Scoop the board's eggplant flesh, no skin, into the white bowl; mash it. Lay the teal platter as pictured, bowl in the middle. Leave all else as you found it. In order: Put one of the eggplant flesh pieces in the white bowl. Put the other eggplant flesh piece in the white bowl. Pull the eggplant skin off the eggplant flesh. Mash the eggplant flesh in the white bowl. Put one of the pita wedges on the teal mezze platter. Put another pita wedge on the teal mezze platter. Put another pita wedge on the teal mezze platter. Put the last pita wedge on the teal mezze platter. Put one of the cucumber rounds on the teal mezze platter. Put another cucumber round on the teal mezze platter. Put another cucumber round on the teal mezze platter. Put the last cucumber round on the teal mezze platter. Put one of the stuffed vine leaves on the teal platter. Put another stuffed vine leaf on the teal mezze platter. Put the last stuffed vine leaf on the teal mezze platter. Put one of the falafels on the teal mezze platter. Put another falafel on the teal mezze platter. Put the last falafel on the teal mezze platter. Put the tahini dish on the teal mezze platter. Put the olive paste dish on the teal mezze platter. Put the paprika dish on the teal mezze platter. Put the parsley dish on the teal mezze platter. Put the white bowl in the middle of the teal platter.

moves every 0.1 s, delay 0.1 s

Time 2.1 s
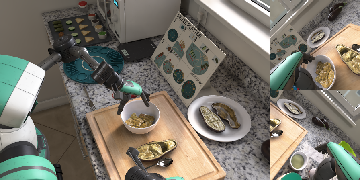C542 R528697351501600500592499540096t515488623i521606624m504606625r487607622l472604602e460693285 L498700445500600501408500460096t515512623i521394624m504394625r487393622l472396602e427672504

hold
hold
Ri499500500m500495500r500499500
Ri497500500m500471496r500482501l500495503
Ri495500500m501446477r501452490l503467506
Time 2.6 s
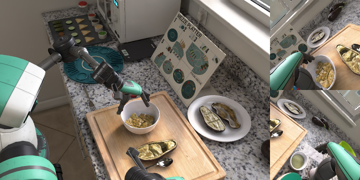C542 R528697351501600500592499540096t515488623i521606624m504603625r487606622l472604602e460693285 L498700445500600501408500460096t515512623i521394624m504394625r487393622l472396602e427672504

Ri495500500m502446460r502437461l507440489
Rm502467455r502455449l507442460
Rm501489470r502481459l502469454
Rr501497482l501494468
Rr500499496l501500491
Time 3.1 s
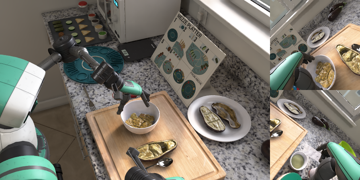C542 R528697351501600500592499540072t515488623i515605624m506544576r490540572l478538567e460693285 L498700445500600501408500460096t515512623i521394624m504394625r487393622l472396602e427672504

Rr500500495l501500496
hold
R500500501l500500498
R501502502502501500500l500500499
R502503504503501501500e503505502
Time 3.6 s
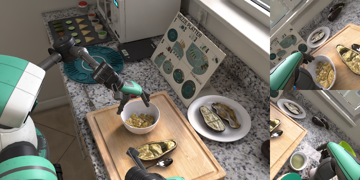C542 R528697351501600500592499540072t515488623i515605624m506544575r490540566l479539560e460693285 L498700445500600501408500460096t515512623i521394624m504394625r487393622l472396602e427672504

R503505506504501502500e503507502
R504505508505501502500e504507503
R504506511506502502500e505509504
R504508515506502502500e508510506
R505508519507501502500e509511507
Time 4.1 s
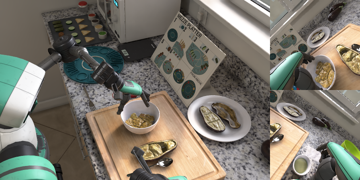C542 R530700356497600509593499537072t515488623i515605624m506544575r490540566l479539559e462696286 L498700445500600501408500460096t515512623i521394624m504394625r487393622l472396602e427672504

R506508523508500502500e511511509
R506507527508500503500e514510511
R505507531507500503500e516508512
R504505536507499502500e518507514
R503504540507498502500e519505516
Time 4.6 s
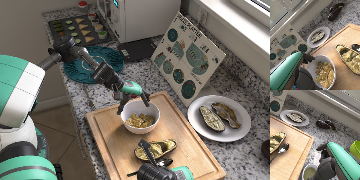C542 R532704370492597521593500537072t515488623i515605624m506544575r490540566l479539559e468701292 L498700445500600501408500460096t515512623i521394624m504394625r487393622l472396602e427672504

R501503543506498502500e520502517
R499501545505498502500e520496517
R497500547504497501500e521494519
R496498548503496500500e521490520
R494499547501496499500e521487521
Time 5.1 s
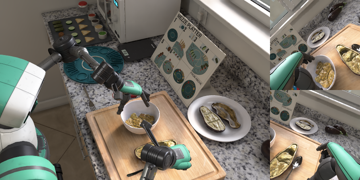C542 R531705393487595528591500542072t515488623i515605624m506544575r490540566l479539559e479701301 L498700445500600501408500460096t515512623i521394624m504394625r487393622l472396602e427672504

R493498545500497499500e519482520
R492498542498498498500e518479521
R493498538497498497500e516476521
R493500533496498495500e513474519
R495500527495499495500e510472517
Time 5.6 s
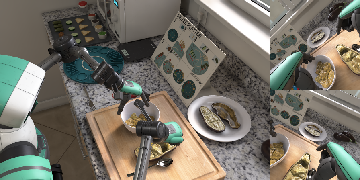C542 R527705415489596525589499546072t515488623i515605624m506544575r490540566l479539559e488692313 L498700445500600501408500460096t515512623i521394624m504394625r487393622l472396602e427672504

R497500522495501494500e507470515
R500500518495502494500e505470515
R501500513494502494500e503471514
R503499508494502494500e501473512
R505499504495503493500e499475508
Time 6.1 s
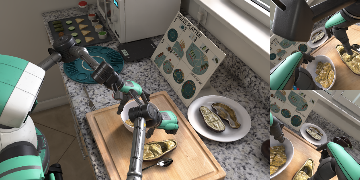C542 R527705424499599515589494545072t515488623i515605624m506544575r490540566l479539559e492677322 L498700445500600501408500460096t515512623i521394624m504394625r487393622l472396602e427672504

R507498502495503494500e497476508
R507498500496503495500e497478508
R506498499496503495500e497483506
R506497498497502495500e496485502
R504498497498502497500e497488504
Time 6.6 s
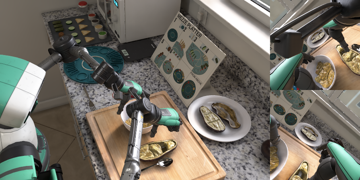C542 R530705424510599507590488541072t515488623i515605624m506544575r490540566l479539559e490665325 L498700445500600501408500460096t515512623i521394624m504394625r487393622l472396602e427672504

R503498498499501498500
R502499499499501499500
hold
hold
hold
